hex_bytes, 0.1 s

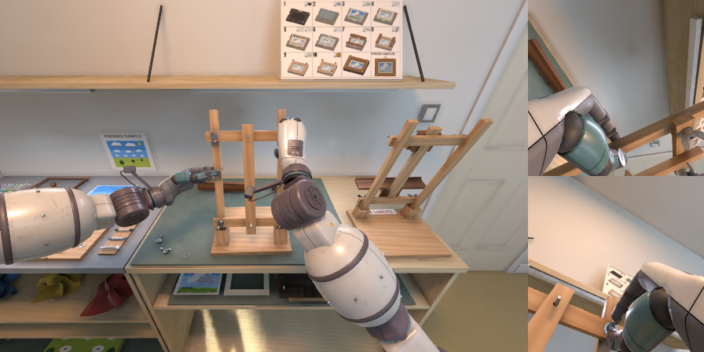R 54 203 577, -4 25 97, 14 -96 25, 6, tips 18 38 153, 24 76 154, 9 54 93. L -153 325 584, 98 -20 6, 0 -27 -96, 1, tips 23 -44 153, 26 -74 155, 9 -56 78. Base. Head 0 30. Camera 1443, 0 50 87, 100 0 0

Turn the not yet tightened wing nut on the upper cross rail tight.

800800800800800800FFF80F809802800800800800800800800800800800800800FFF800800800800800800800800800800800800800800
